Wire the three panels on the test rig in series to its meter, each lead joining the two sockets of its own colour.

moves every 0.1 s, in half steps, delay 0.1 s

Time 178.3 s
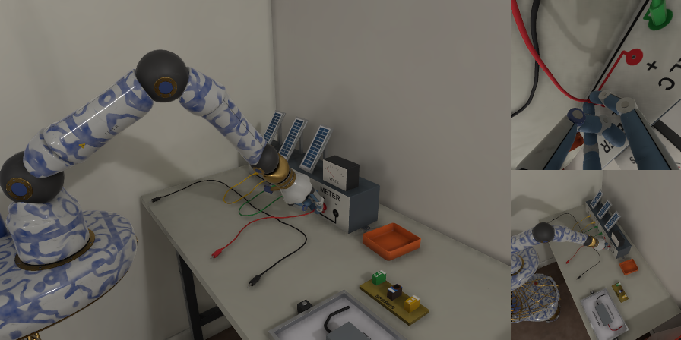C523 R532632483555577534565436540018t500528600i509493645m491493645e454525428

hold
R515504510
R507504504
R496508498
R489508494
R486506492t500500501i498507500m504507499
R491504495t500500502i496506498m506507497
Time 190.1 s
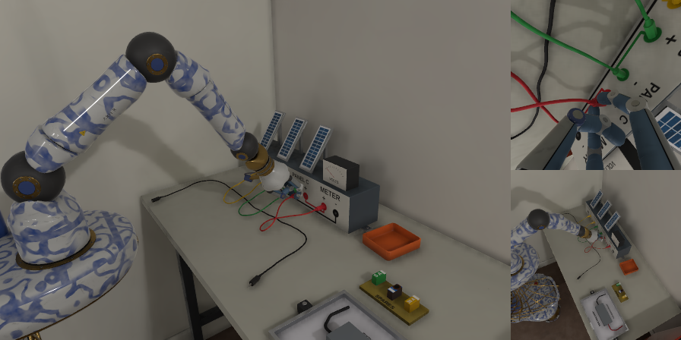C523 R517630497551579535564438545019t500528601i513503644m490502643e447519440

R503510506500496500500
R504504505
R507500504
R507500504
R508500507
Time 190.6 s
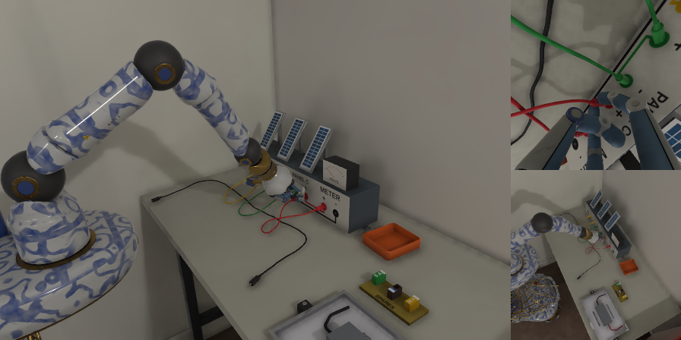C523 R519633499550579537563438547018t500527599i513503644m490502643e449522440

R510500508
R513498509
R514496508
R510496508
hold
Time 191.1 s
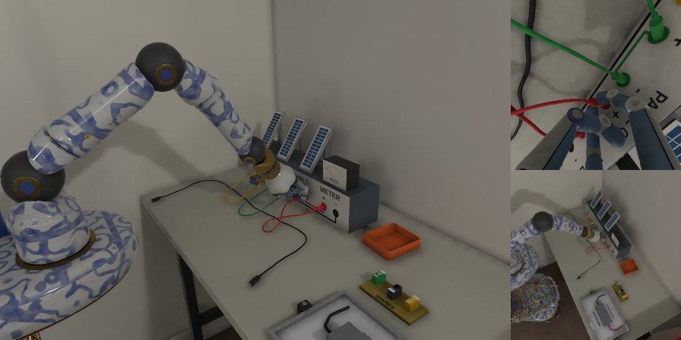C523 R521632500549579537563438547018t500527600i513501643m490499642e449523443

R505500503
hold
hold
hold
Rt500501502i505504499m495504500
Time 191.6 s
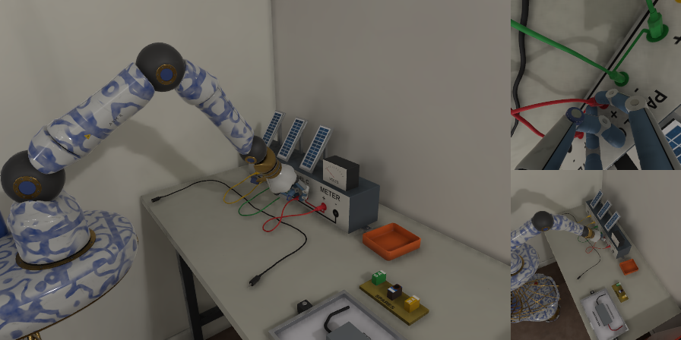C523 R522632501550579537563438547018t500527599i513500643m490498641e449523443

Ri506504499m494504499
Ri506504499m494504499
Rt500500499i507503499m493503499
Rt500500497i505506502m492507503
Rt500499498i501505504m497507505
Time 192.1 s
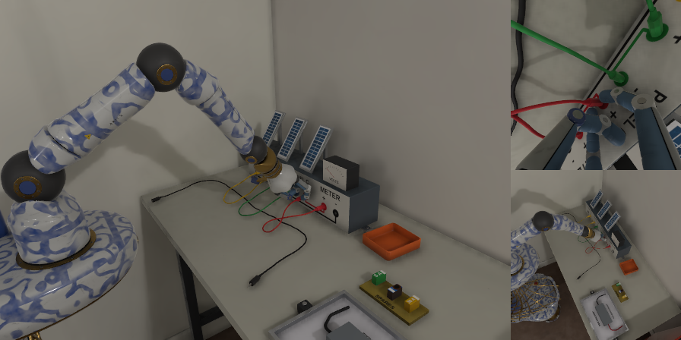C523 R522632501550579537563438547026t500528601i519504641m484502640e449523443

Rt500500499i497504503m501505503
Rt500500501i496502503m503503503
Ri498501502m501502502
Rt500500501
Rt500500502m500501501
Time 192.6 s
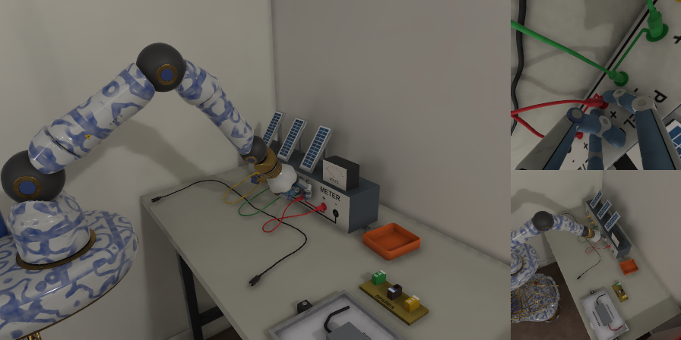C523 R522632501550579537563438547031t500528600i519510646m481510646e449523443

hold
R498500499t500500502
R485502490500506500500
R474504481500512500500
R476504482500512500500
R482504490500510500500
R491502495
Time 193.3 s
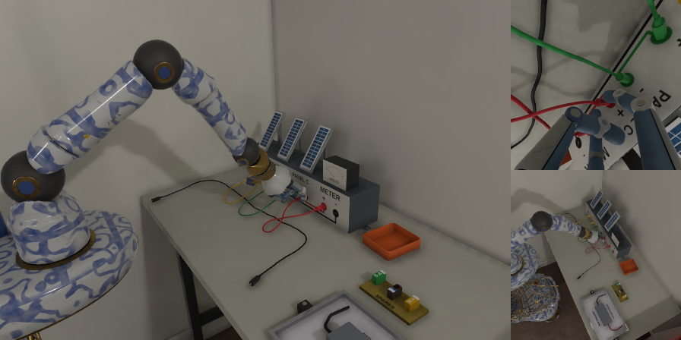C523 R518633498552578534566438543031t500528602i519510646m482511646e449521441

hold
hold
R500500500
Ri493497501m506496501
hold
Ri493497501m507496501
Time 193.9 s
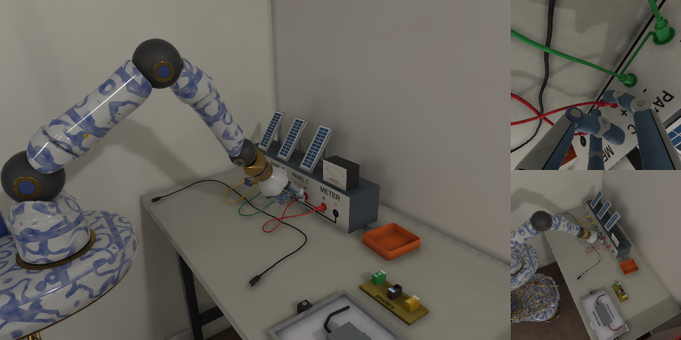C523 R517633497553578532567438541030t500528602i518510647m482510647e448521441

Ri492495499m508496499
hold
hold
Ri496498499m505497499
Ri493497497m507496498
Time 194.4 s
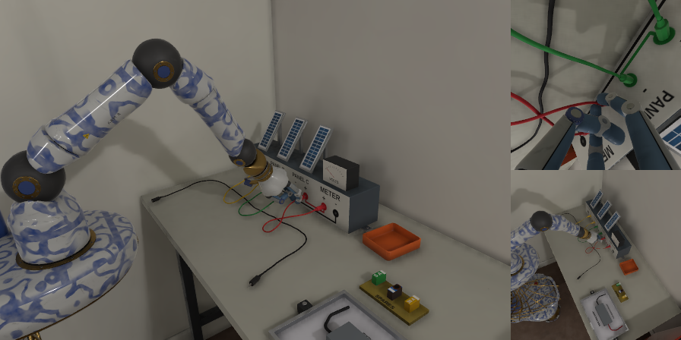C523 R517633497553578532567438541017t500528602i510505648m490505647e448521441

Rt500500498i491497496m509495497
Ri489496495m511495496
Rt500500498i487497494m512495494
Ri486497492m511497493
hold
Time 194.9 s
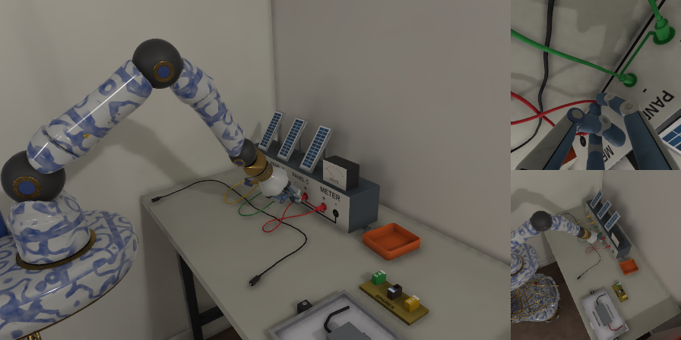C523 R517633497553578532567438541015t500528600i509503648m492503648e448521441

R500500500
R504498505
R509498512
R516496516t500500502i499503500m503502499
R522496514t500500499i498507502m505507500
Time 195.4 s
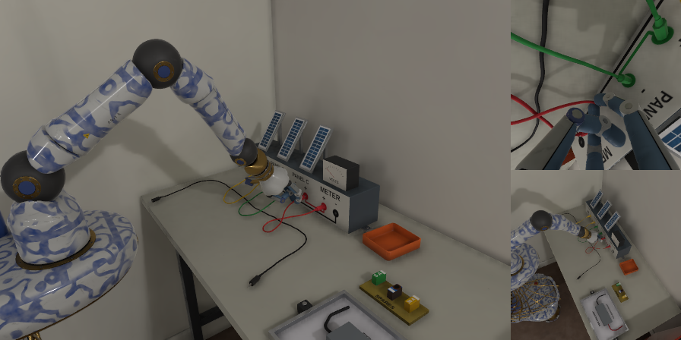C523 R518633499553579532567438541014t500528600i508500645m491500646e448521443

R523494512500500500500i498513503m506511501
R525494513i499513504m503512503
R525494516i500514504m501513504
R525496516i502515505m499514505
hold
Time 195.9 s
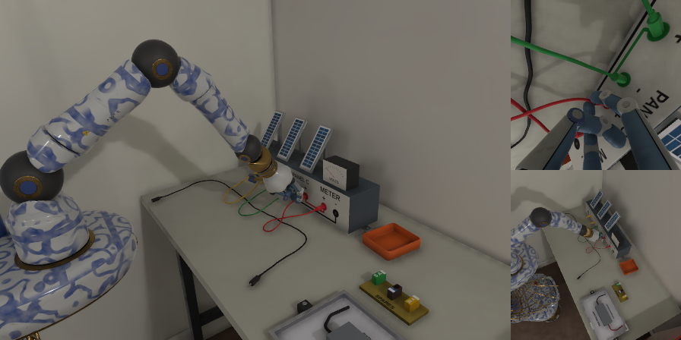C523 R520632500551580532568439542018t500528599i509493644m491492644e446522448

hold
hold
R523498512
R525498513
hold
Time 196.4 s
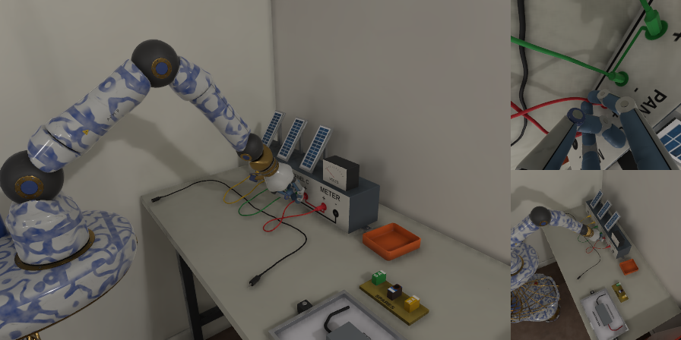C523 R521632501551580532568440542021t500528599i508490643m491489643e446522450

hold
R525500513
R526498514
hold
hold
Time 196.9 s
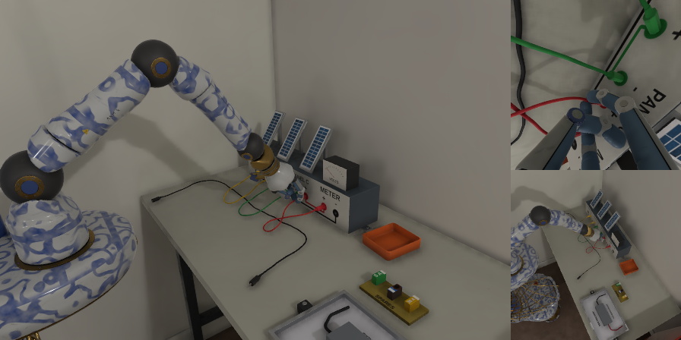C523 R521632501551580532568440542023t500528599i509489643m491487642e446522451

hold
R523500512
R519502511
R505506503
R493508496
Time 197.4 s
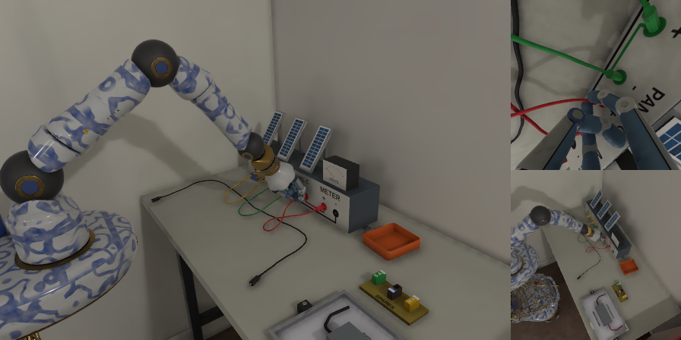C523 R522631501552580532568439542019t500528599i508492644m491491644e446522450

R487510491
R483508489i498509501m504511501
R488506493i495509499m506510499
Ri493505497m509507496
R498500499t500500501i491501495m510503495
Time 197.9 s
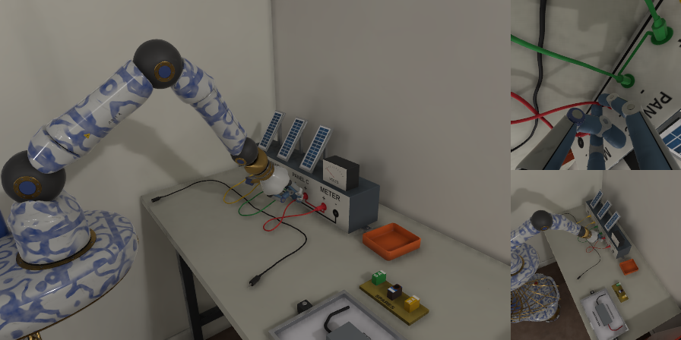C523 R518633499553579532567438542019t500528599i509508648m490508648e448521443

Rt500500502i489495494m512499494
Ri490494494m511497494
Rt500500502i502503498m499506498
Ri505506499m496508499
Ri505507499
Rt500500498i507506501m492508501
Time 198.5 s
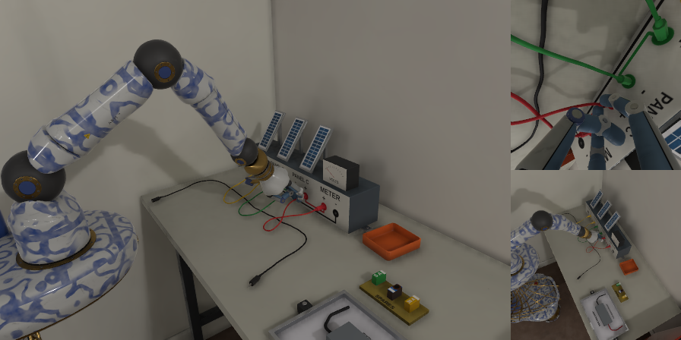C523 R518633498552579532567438542023t500528602i511511646m489512647e448521442

Ri504500501m494501501
Ri503497501m496496501
Ri501496500m499494500
Ri501497499m500495499
Rm500497499
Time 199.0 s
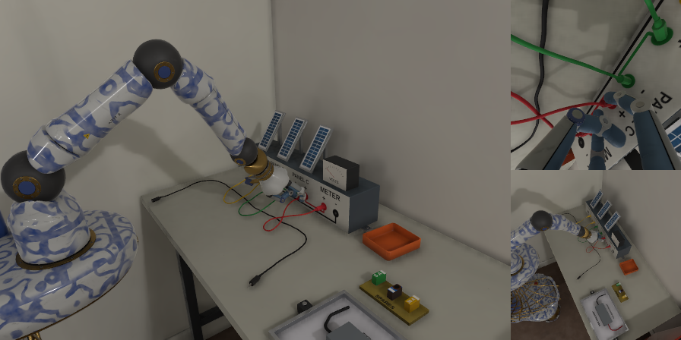C523 R517633498552579532567438542032t500528600i517513647m482514648e448521442

Rt500500501
Rt500500502
Rt500500502
hold
Rt500500501
R501498503
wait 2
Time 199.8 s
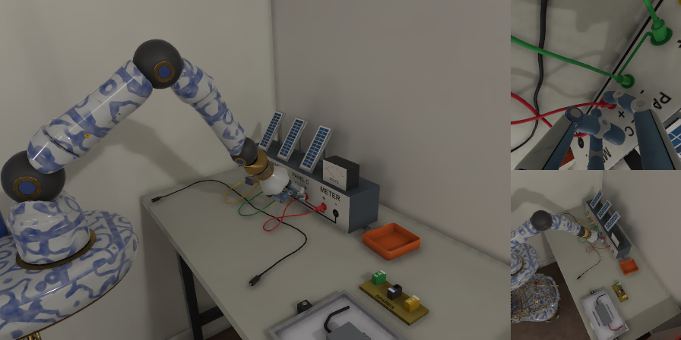C523 R518633499552579533567438542031t500528602i518511646m482511647e448521443

R502500501
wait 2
Ri499499500m501499500
Ri494496501m506496501
hold
Ri494496501m506496501
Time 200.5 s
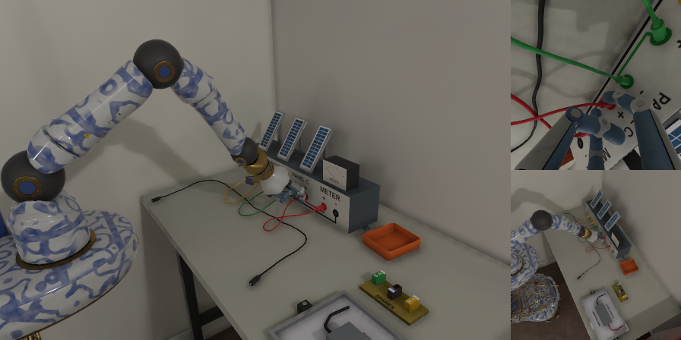C523 R518633499552579532567438542029t500528602i517510647m483510647e448521443

Ri493495499m507496499
hold
Rm509495497
Ri497499499m510494496
Ri495498499m511494495
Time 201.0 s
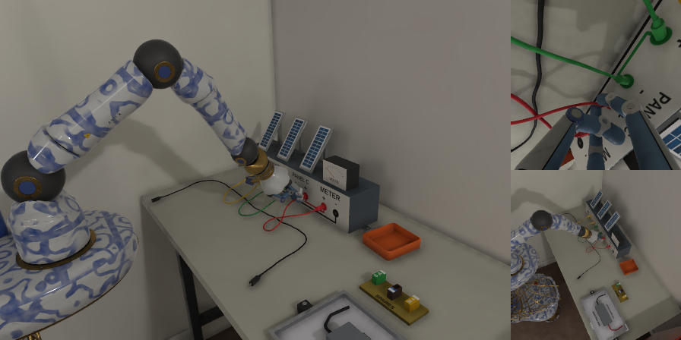C523 R518633499553579532567438542018t500528602i509505647m490506648e448521443

Rt500500498i493498498m513493493
Ri491498497m514493492
Ri490498496m514494492
Ri489498495m514495492
Ri488499494m515496492
R504500505
R513500509
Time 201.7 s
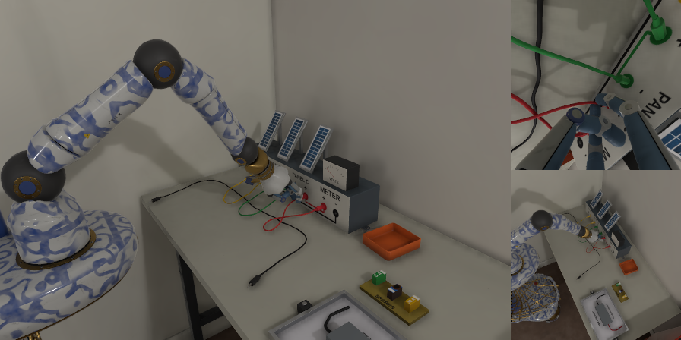C523 R518633499553579532567438541015t500528600i508504647m491504648e448521443

R518500512
R520498513t500500502i498505501m504505500
R521498516t500500499i497511502m505511500
R523498517i500514504m503512502
R525498516i503516505m501513503
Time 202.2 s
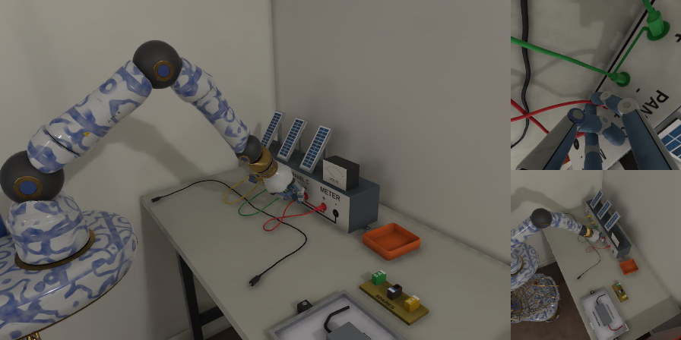C523 R520632500552579532567439542016t500528601i508495644m490495645e447522447

R525498516i506518506m499514505
Ri509519507m498515506
hold
hold
hold
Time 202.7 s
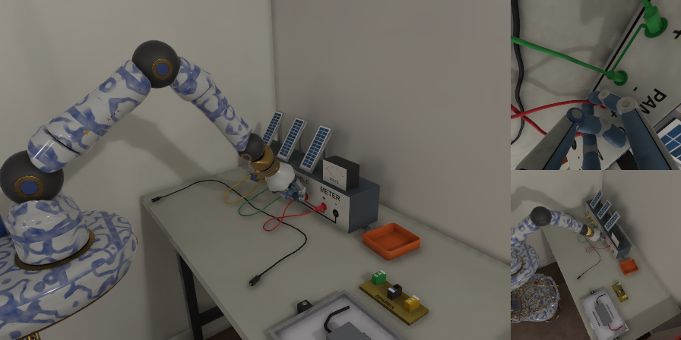C523 R522632501552579532568439542019t500528600i508492643m490491643e446522450

R521502516
R523500517
R523500517
hold
hold
R523502517
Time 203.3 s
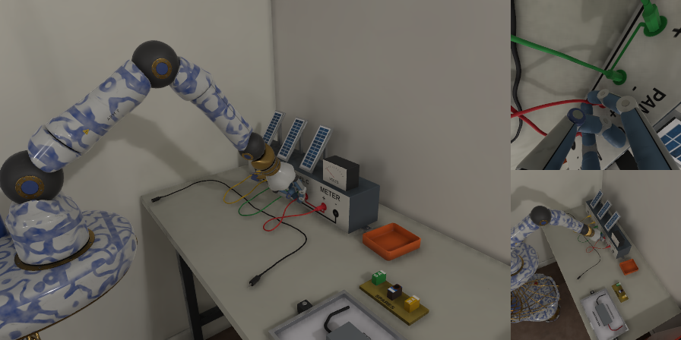C523 R522632501552580532568439542021t500528600i509490642m490489643e446523451

R524502518
hold
hold
hold
R519502515
R509506509
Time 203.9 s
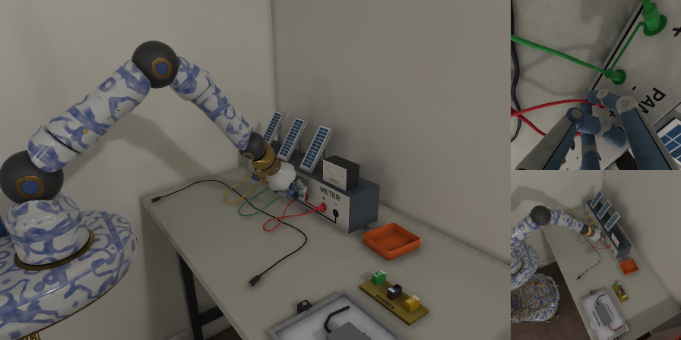C523 R523632501551580532568440542022t500528600i509489641m491488642e445523452

R497508501
R489508496e514500466
R485508494t500499499i497512503m503512502e512500470
R490506497i493510501m504512501e508500481
Rt500500501i492500498m506511499e505502491
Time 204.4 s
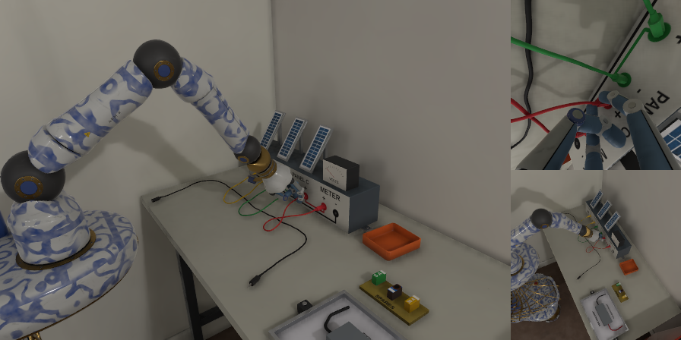C523 R519633500552579532567439542020t500528599i513508649m489501647e448522445

Ri490495496m508509498
Rm511508497
Rt500501501i499503499m499510499
Rt500500502i502505500m497510500
Ri505507500m497510499
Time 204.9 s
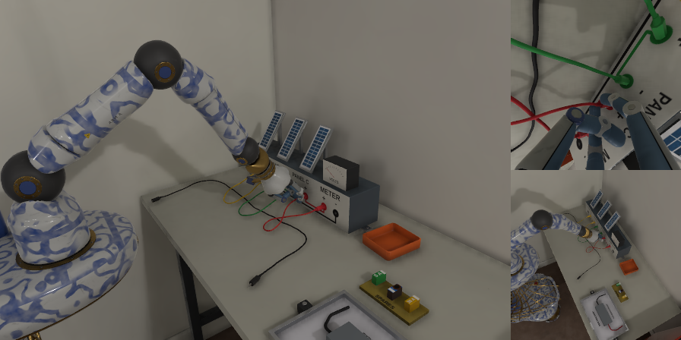C523 R519633499552579532567438541021t500528600i511510649m489505647e448522444

Ri507506500m495509500
R502498501t500500498i505502500m492509501
Rt500500497i501498500m489508503
Ri499496500m492501503
Rt500500499i499495499m499496501
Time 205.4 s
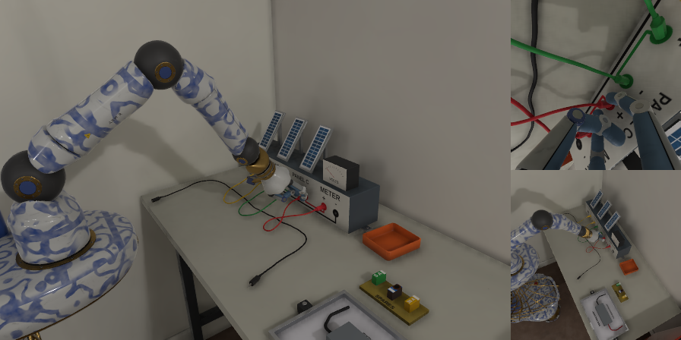C523 R519633500552579532567438541034t500528600i517516649m481515647e448522444

Ri501496498m503495499
Rt500500501m505496498
Rt500500502
Rt500500502
Rt500500502i501500499
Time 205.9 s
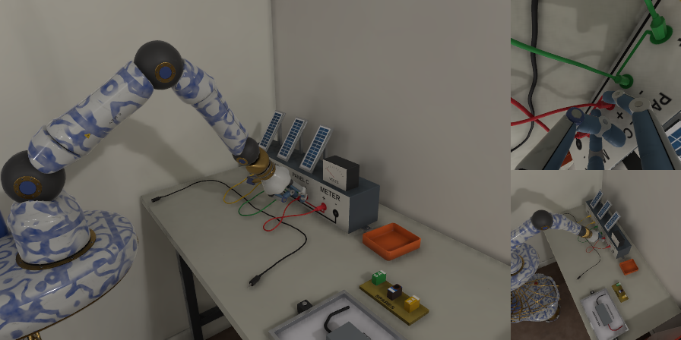C523 R519633500552579532567438542030t500528601i517511647m482510647e448522444

R498498499
R493488496
R485476490
R470470479500502500500
R456472467500508500500e475460475
R454482459500522500500e471464491
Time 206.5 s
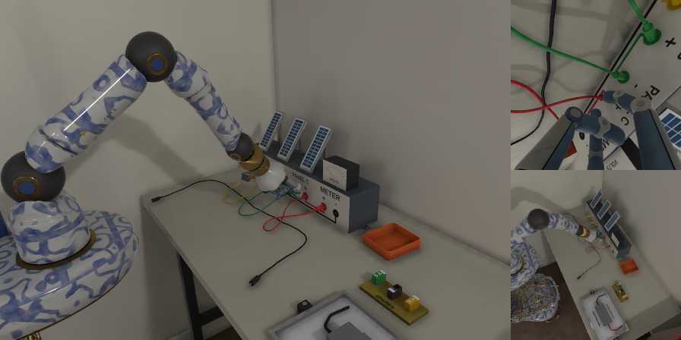C523 R514628496553579532567438541031t500528602i518511646m482510647e446518441

R460494453500538500500e471472511
R468502451499556502500
R473504444499570502500
R474504443499576502500
R477502442497578501500
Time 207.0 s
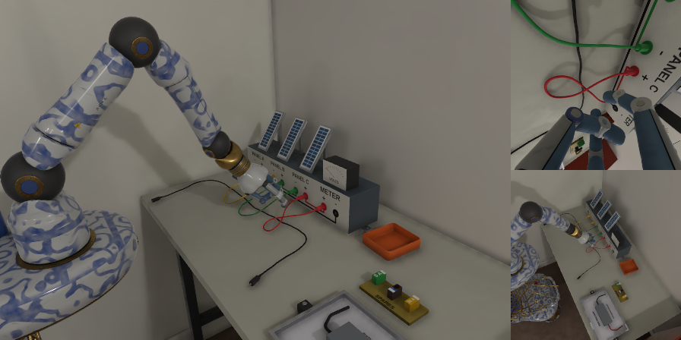C523 R505627482562578506578438506031t500528602i518511646m482510647e438511444

R478502440497578501500
R479504443497578501500
R481504442497576501500
R484502441499578502500
R487502440499578502500e525526500
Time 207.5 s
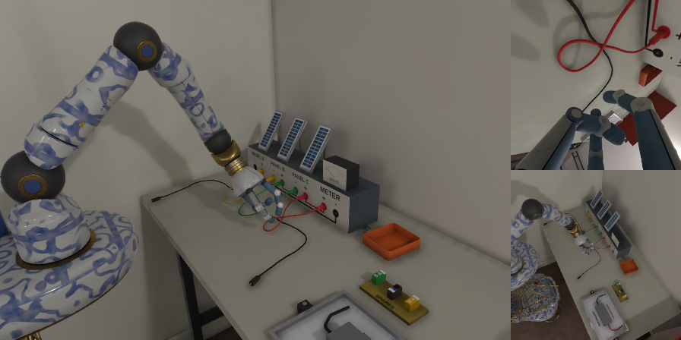C523 R500627465551578464563437454031t500528602i518511646m482510647e437513451

R487502440497578501500e530530496
R488502439497576501500e530530491
R489500437497576501500e530530487
R490500435499576502500e533530481
R491502433499576502500e534530475
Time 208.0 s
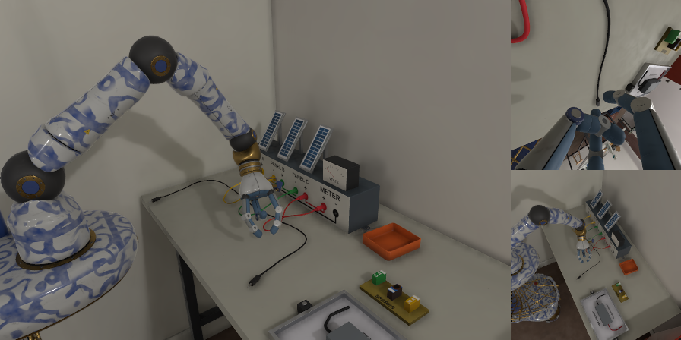C523 R496627448515577438517437425031t500528602i518511646m482510647e444520449

R492500432499576502500e533530468
R492500432499574502500e533530461
R493500433499570502500e531528455
R493500437497564501500e527524455
R494508453497546501500
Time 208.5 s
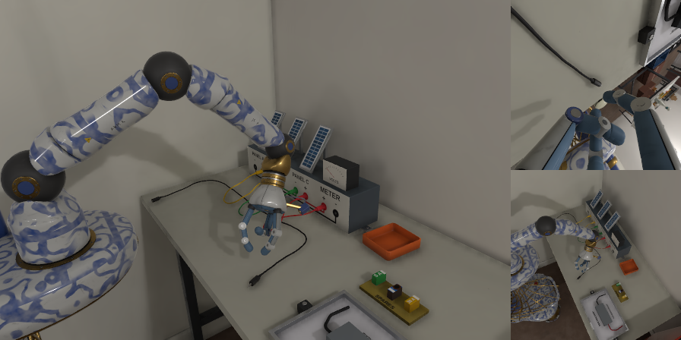C523 R492627429472577443466436431031t500528602i518511646m482510647e453527440

R496516473500528500500
R498522487500514500500
R500526496
R500518500
hold
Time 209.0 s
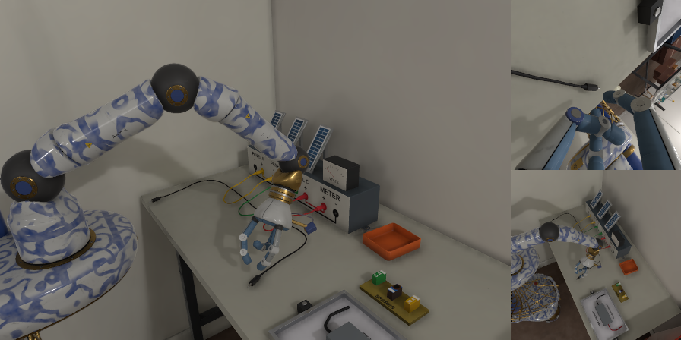C523 R491632424461577449453436439031t500528602i518511646m482510647e457533435

hold
hold
R501508498
R504516497
R504524497
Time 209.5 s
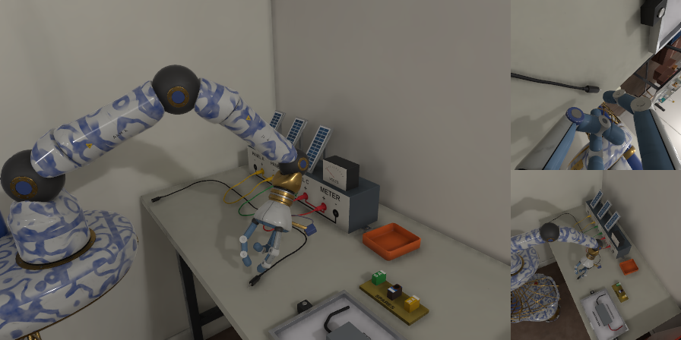C523 R491634424461577449454436439031t500528602i518511646m482510647e457533435

R503530499
R501528498
R500522500
R500514500
R500508500
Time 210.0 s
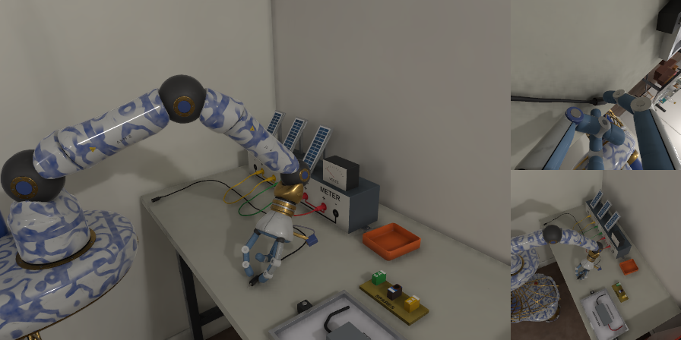C523 R492640424461577449454436439031t500528602i518511646m482510647e459538436

hold
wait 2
Ri490494497m511494497
Ri486492493m514492493
Ri487492493m514492493
R500500500i487492492m513493492
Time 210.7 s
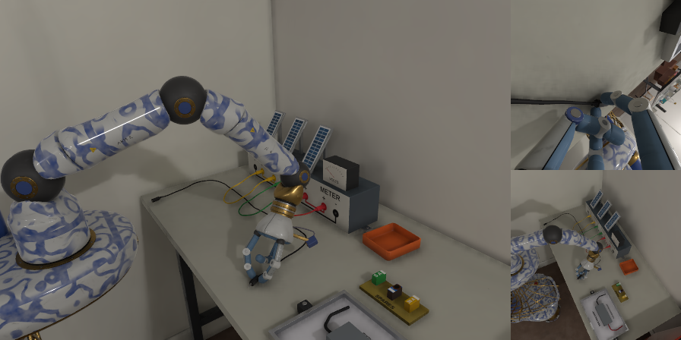C523 R492641424461577449454436439021t500528602i512507645m488507645e460539436

Ri486494491m514495491
hold
Ri486497492m514497492
Rt500500498
Rt500500497
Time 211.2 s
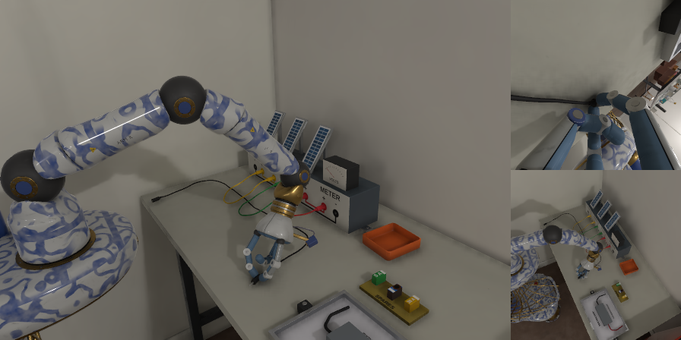C523 R492641424461577449454436439018t500528602i511503643m489502643e460539436

hold
hold
hold
R500492500
R500480500
R500454500500498500500
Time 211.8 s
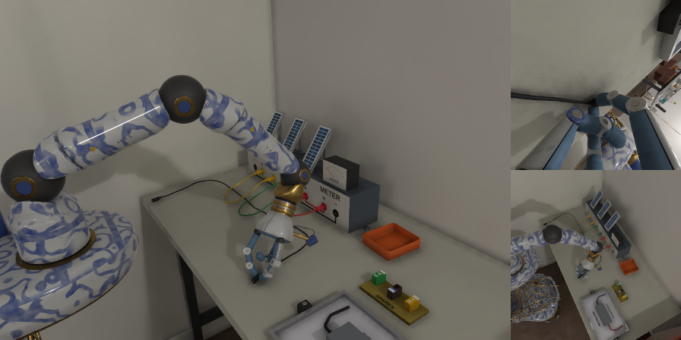C523 R492640424462577449454436439018t500528599i511503643m489502643e459538436

R502432501500496500500e482458490
R503434506500488500500
R508452514500478500500
R515474526499460502500
R522490535500444500500
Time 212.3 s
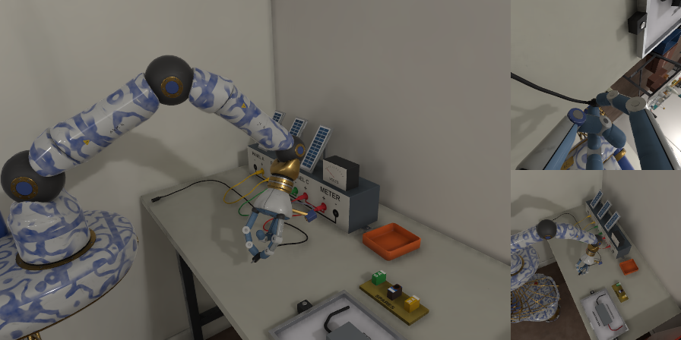C523 R494626426469577444462436433018t500528599i511503643m489502643e455529436

R527498542500434500500
R527500542498430499500e478478527
R528500540499428497500e476474519
R527500538501428498500e474470513
R528500536501430498500e475470509
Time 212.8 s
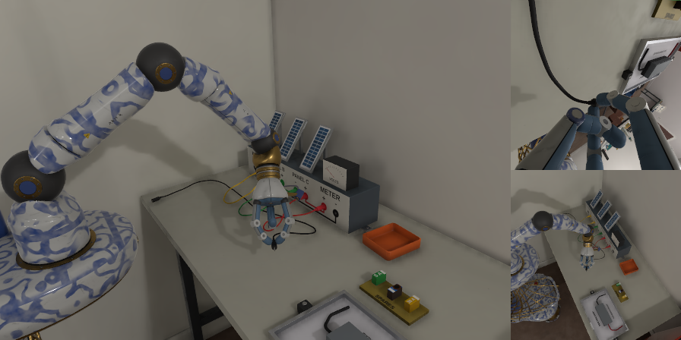C523 R502625436508576436509435424018t500528599i511503643m489502643e449523443

R531498535501430498500e475470504
R529498534501430498500e476470498
R530498532501428498500e479472493
R531498531501428498500e481474489
R534498530501430498500e485476485
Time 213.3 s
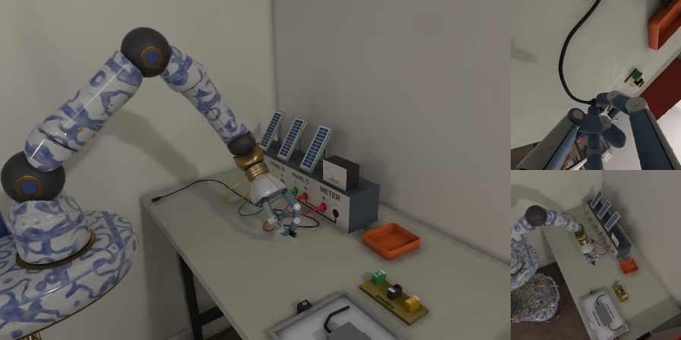C523 R511625447546576454554436446018t500528599i511503643m489502643e443516444

R535498528501430498500e490480481
R538498527501428498500e493486476
R540496527501428498500e500492466
R540496527501428498500e512498449
R542498527503428499500
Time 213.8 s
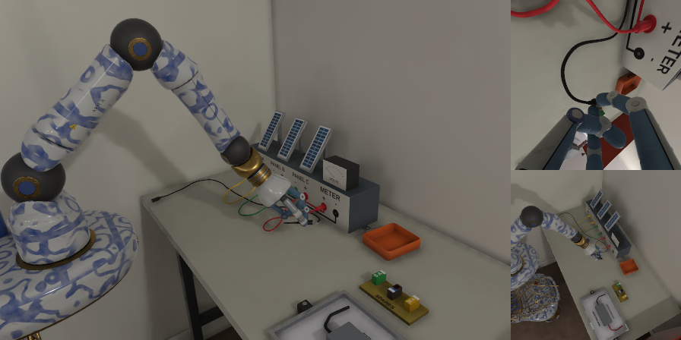C523 R521625456564577492576436492018t500528599i511503643m489502643e441511439

R543498526503430499500
R542496523504436497500
R540494519502444496500
R537494516501458498500
R532496513503476499500
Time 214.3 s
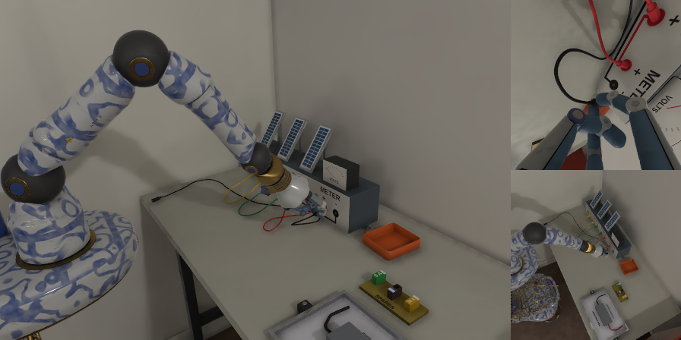C523 R530625464557577528568436536018t500528599i511503643m489502643e448516420

R524498511503490499500
R519498508
R511498506
R505500503501500498500
hold
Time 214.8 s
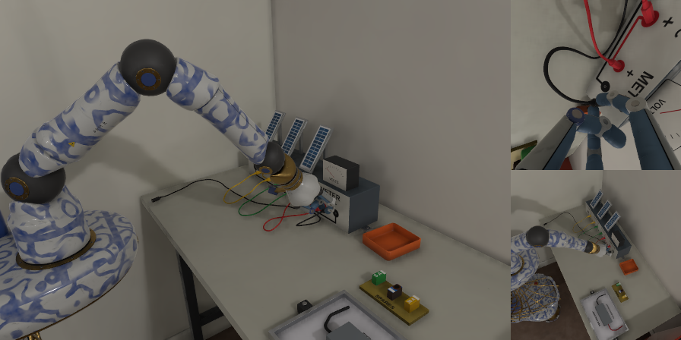C523 R535625467555577533565436540018t500528599i511503643m489502643e451520418

R500498500
R499500502t500500502
R498508504t500499500
R499516506499498502500
R500526509498498504500
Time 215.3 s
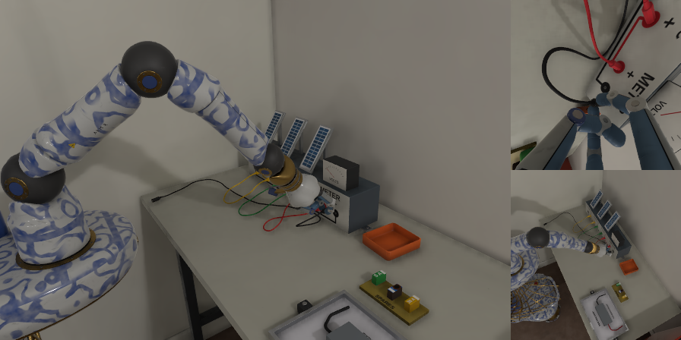C523 R534626467555577534565436541018t500528600i511503643m489502643e451521417

R500532512498498504500
R500528512498496504500
R501518510
R502510505
R504504505
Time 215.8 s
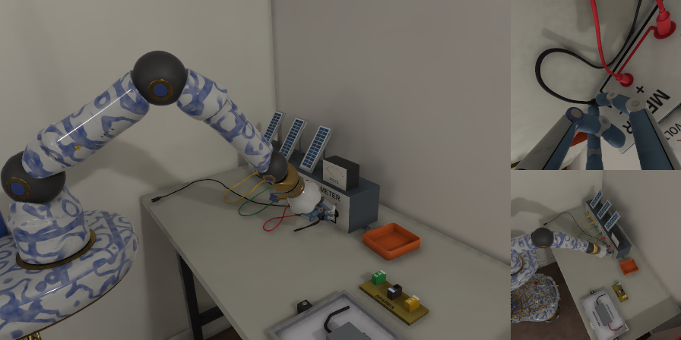C523 R535633470552578534566438543017t500527599i511503643m489502643e454525420

R506500506
R508500507
R509500505499500502500
R509500505
R508498507
